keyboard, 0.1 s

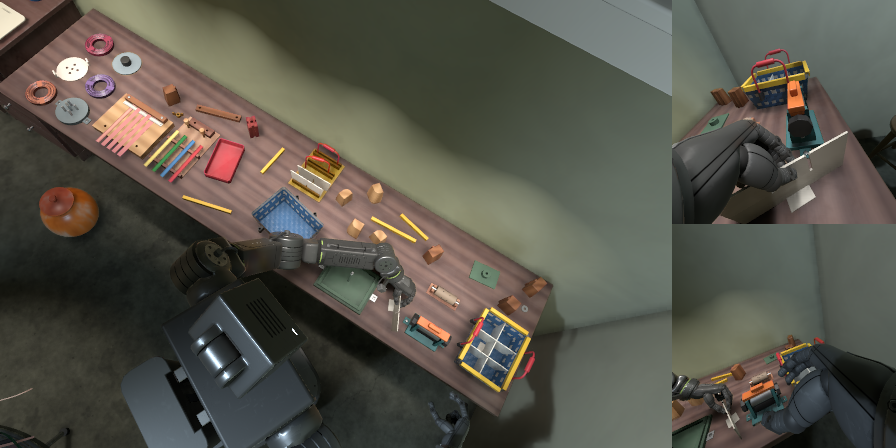R 376 1103 -44, -27 57 77, 95 0 33, 46, tips 13 10 105, 20 68 106, 5 69 105, -8 34 56, -18 33 50. L 331 1308 240, -8 91 -41, -98 0 19, 0, tips 13 -33 104, 20 -45 105, 6 -44 105, -8 -34 49, -18 -34 44. Base. Camera 1370, 9 93 36, 100 -10 0

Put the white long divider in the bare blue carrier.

R> x1 L> r14 ring 0 -1 -2
